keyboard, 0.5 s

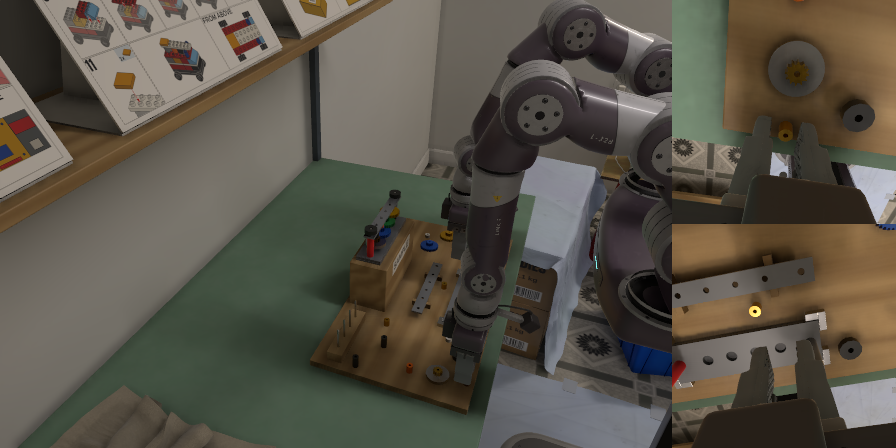R 261 682 957, 1 100 0, 39 -1 92, 21. L 221 739 670, 0 100 0, 39 0 92, 21. Base. Camera 789, 0 54 84, 100 1 0

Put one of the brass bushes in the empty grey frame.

R> a16 f50 s19 L> d1 f1 w1
